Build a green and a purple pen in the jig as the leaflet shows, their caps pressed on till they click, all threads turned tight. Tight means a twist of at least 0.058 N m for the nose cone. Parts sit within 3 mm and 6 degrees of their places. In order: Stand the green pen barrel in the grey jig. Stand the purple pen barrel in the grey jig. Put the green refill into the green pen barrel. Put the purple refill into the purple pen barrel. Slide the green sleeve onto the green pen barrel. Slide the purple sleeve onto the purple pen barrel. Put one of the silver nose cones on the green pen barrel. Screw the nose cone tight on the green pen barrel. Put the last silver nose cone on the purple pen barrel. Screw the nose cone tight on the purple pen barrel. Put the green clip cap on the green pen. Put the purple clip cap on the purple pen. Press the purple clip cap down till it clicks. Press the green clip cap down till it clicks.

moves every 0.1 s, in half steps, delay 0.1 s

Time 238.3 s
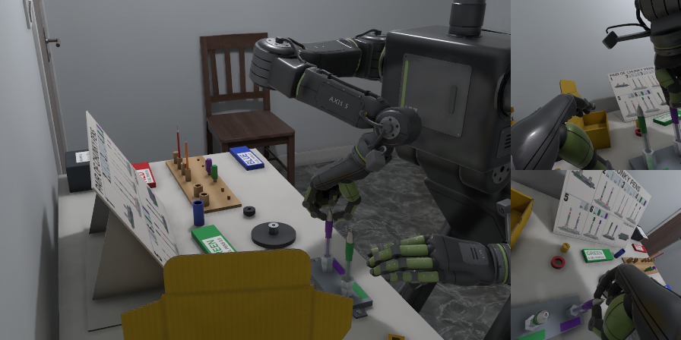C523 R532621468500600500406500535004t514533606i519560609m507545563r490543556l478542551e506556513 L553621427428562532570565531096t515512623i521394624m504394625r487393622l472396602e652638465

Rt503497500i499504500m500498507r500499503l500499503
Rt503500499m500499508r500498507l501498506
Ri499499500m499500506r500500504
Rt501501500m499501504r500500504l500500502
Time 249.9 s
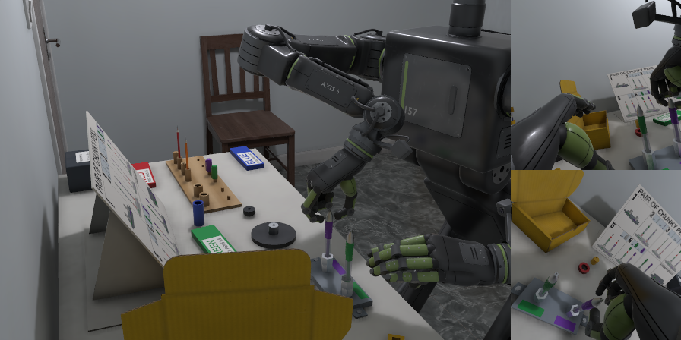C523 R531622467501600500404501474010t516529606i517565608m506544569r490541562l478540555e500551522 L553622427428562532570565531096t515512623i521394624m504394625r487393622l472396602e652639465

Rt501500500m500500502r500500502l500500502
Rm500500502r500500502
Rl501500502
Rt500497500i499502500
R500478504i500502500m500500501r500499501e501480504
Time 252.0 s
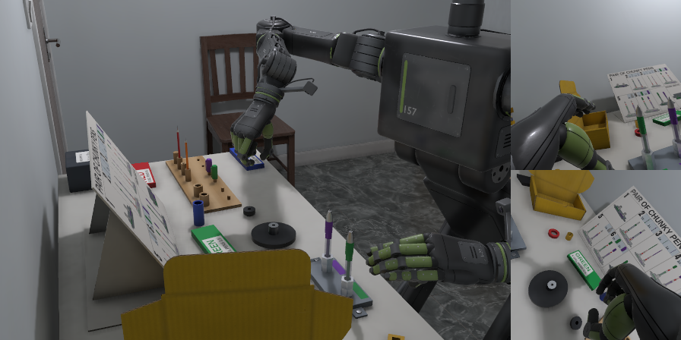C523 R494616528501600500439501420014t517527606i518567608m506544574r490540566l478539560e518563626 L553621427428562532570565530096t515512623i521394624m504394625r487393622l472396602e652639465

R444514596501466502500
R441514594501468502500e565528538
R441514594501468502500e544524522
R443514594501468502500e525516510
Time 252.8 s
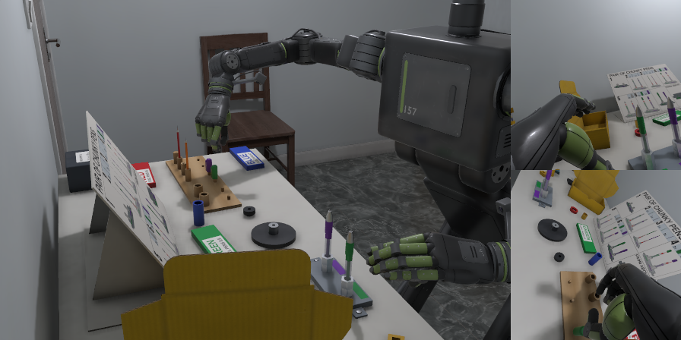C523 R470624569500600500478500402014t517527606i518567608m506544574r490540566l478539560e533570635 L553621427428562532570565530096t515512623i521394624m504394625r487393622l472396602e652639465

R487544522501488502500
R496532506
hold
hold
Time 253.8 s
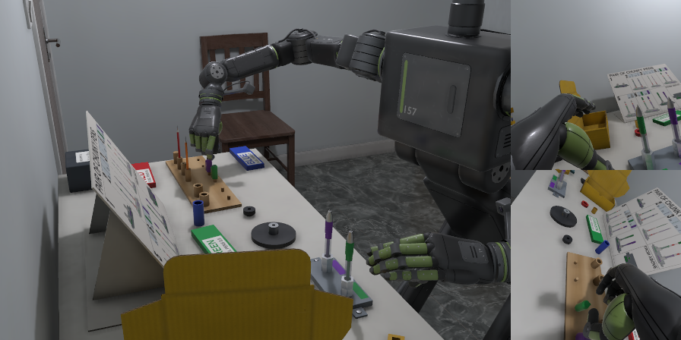C523 R467631573500600500486500401014t517527606i518567608m506544574r490540566l478539560e531570634 L553621427428562532570565530096t515512623i521394624m504394625r487393622l472396602e652639465

hold
hold
R500522500
R500546500
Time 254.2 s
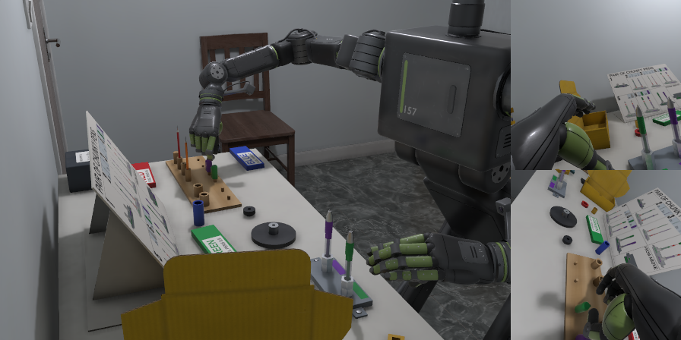C523 R467632573499600500486500401014t517527606i518567608m506544574r490540566l478539560e531570634 L553621427428562532570565530096t515512623i521394624m504394625r487393622l472396602e652639465

R500550500502500499500
R501538497
R501520497
hold
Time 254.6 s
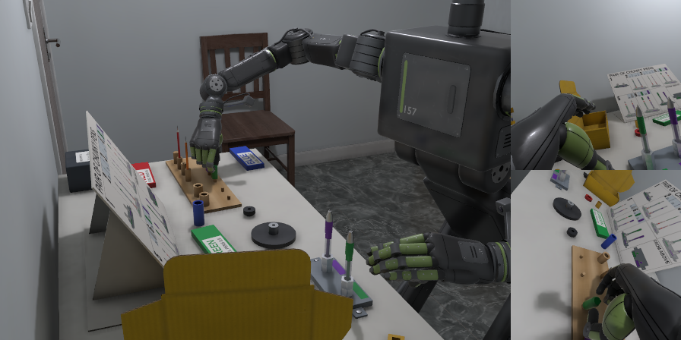C523 R467642573500600501486501401014t517527606i518567608m506544574r490540566l478539560e528568633 L553621427428562532570565530096t515512623i521394624m504394625r487393622l472396602e652639465

hold
hold
Rt500505500i500495500
hold
Ri500495500
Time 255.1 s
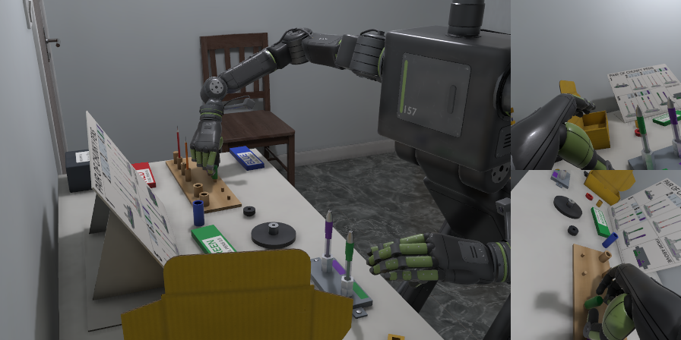C523 R467642573500600501486501401010t517529606i518564608m506544574r490540566l478539560e528568633 L553621427428562532570565530096t515512623i521394624m504394625r487393622l472396602e652639465

Ri501495500
Rt500501500i500495500
Ri500499500
Rt500500499i500499499m500500499l501500499
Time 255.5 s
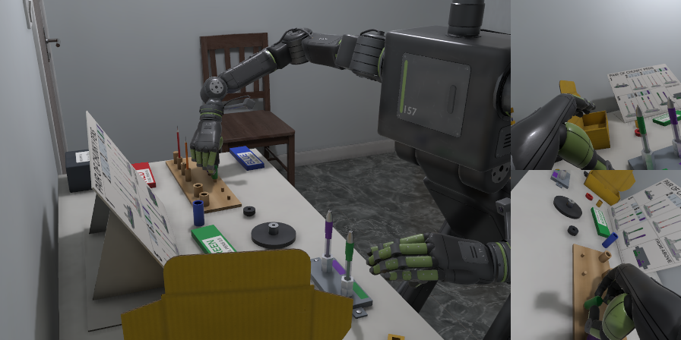C523 R467642573500600501486501401005t517531607i518560608m506544574r490540566l478539560e528569633 L553621427428562532570565530096t515512623i521394624m504394625r487393622l472396602e652639465

Rt501502498i501497498m500500497r500500497l501500497
hold
Rt501503499i501496499m500500497r500500497l501500497
Rm500500497r500500497l501501497
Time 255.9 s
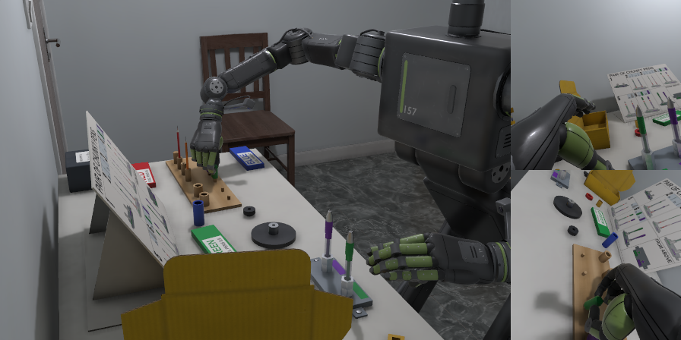C523 R467642573500600501486501401004t518532605i519559607m506544571r490540563l479539557e528569633 L553621427428562532570565530096t515512623i521394624m504394625r487393622l472396602e652639465

Rt500503499m500500497
Ri500496498m500500497r500500497l500501498
R501484497i500495498m500500497r500501497l500501498
R501458497
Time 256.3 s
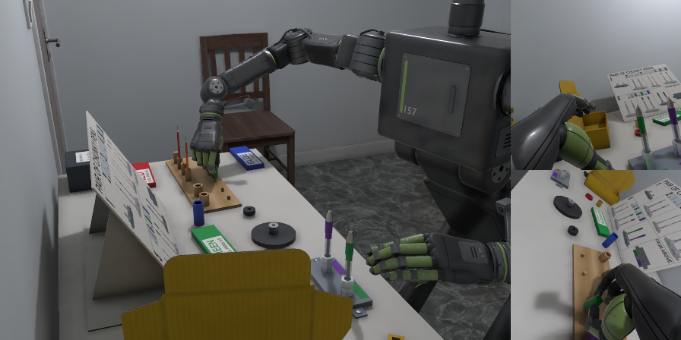C523 R467642573500600501486501401004t518533606i518559608m506544568r490540560l479540554e529569633 L553621427428562532570565530096t515512623i521394624m504394625r487393622l472396602e652639465

R504432492500502500500m500501497
R512414481500504500500
R525418457500510500500t499502499r500501499l500501499
R538440430500520500500
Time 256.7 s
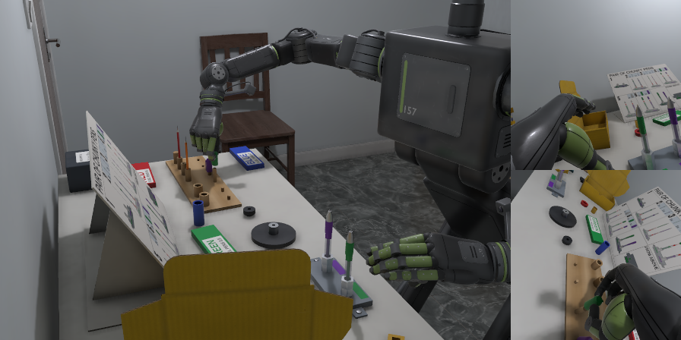C523 R469627570499600501484500401004t518533606i518559608m506545564r490541558l479541553e532569635 L553621427428562532570565530096t515512623i521394624m504394625r487393622l472396602e652639465

R548460412500526500500
R554472403500530500500
R551480408499530498500
R548484416499530498500
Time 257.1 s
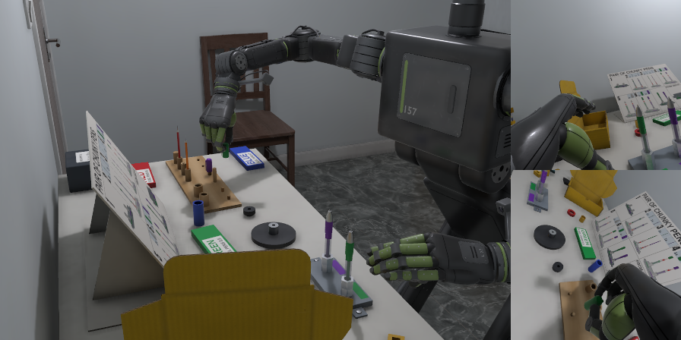C523 R479619552499600501465501406004t518533606i518559608m506545564r490541558l478541552e530567634 L553621427428562532570565530096t515512623i521394624m504394625r487393622l472396602e652639465

R544484422499528498500
R541484427498528501500
R538486430498528501500
R538486429499528498500
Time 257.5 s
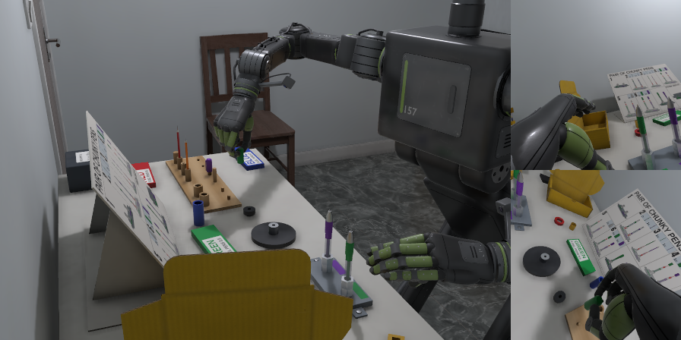C523 R488616536499600501447500415004t518533606i518559608m506545564r490541558l478541552e521564628 L553621427428562532570565530096t515512623i521394624m504394625r487393622l472396602e652639465

R536484425501530497500
R537484420500532496500e415460414
R541484414500534496500
R546480406504538499500
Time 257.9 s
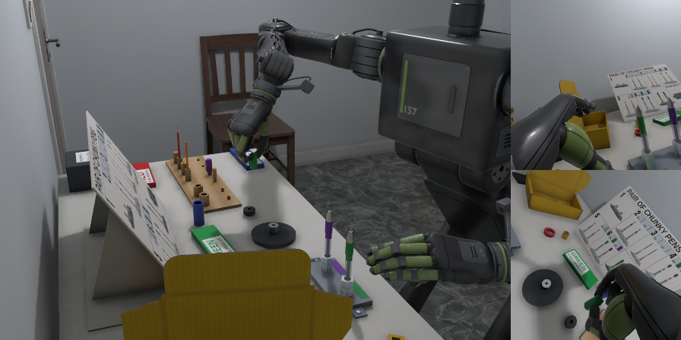C523 R496613520502600501430502429004t518533606i518559608m506545564r490541558l478541552e503556610 L553621427428562532570565530096t515512623i521394624m504394625r487393622l472396602e652638465

R558482402503542501500
R563480404497542503500e443454312
R562480409497542503500e470456311
R560478408499542503500
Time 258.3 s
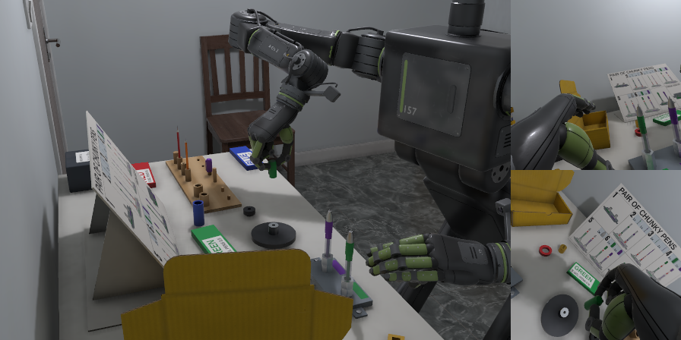C523 R508609500501600501412501452004t518533606i518559608m506545564r490541558l478541552e490547571 L553622427428562532570565531096t515512623i521394624m504394625r487393622l472396602e652639465

R558480404498540501500
R558482404500538500500e534468338
R558480404500536500500e560440352
R557478406500536500500e574442370
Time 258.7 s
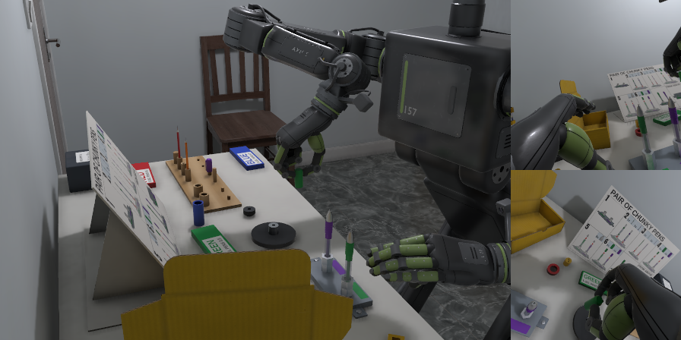C523 R520605479501600501402501480004t518533606i518559608m506545564r490541558l478541552e497539536 L553622427428562532570565531096t515512623i521394624m504394625r487393622l472396602e652639465

R557480406498534501500e576470382
R557480406498532501500i501495497r500501499e570506391
R551488413499528498500
R543502426499524498500
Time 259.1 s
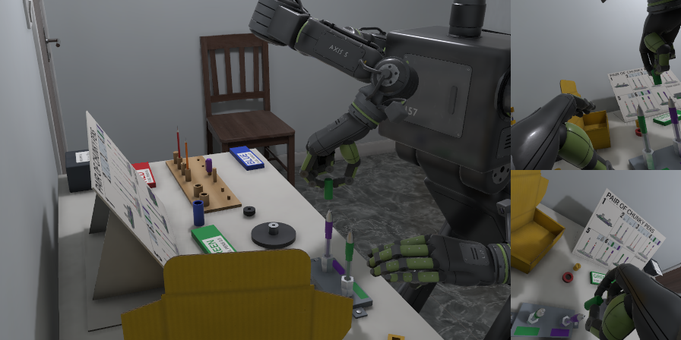C523 R532601458500600501400500505004t518533606i518559608m506545564r490542557l478542552e512537513 L553621427428562532570565531096t515512623i521394624m504394625r487393622l472396602e652639465

R532520448498518501500
R517534472498512501500e521546465
R505532492e502548482
R500516500
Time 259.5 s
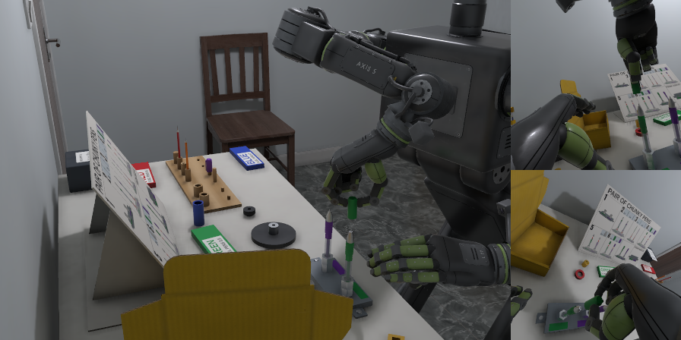C523 R538607448501600501401501517004t518533606i518559608m506545564r490542557l478542552e518545504 L553622427428562532570565531096t515512623i521394624m504394625r487393622l472396602e652639465

hold
R501498502498502501500
hold
R501498504500500500500
